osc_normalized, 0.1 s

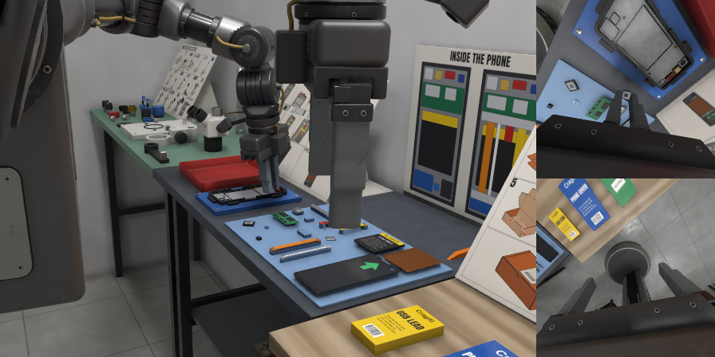R 318 -161 1061, 0 0 -100, -31 -95 0, 110. L 511 474 839, 14 2 -99, 82 56 12, 14. Base. Camera 135 -508 1188, 34 89 -30, 94 -35 1

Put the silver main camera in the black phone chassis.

[0.000, 0.000, 0.000, 0.000, 0.000, 0.000, -1.00, 0.034, 0.096, -0.004, 0.027, -0.021, -0.101, 0.79, 0.000, 0.000, 0.000]
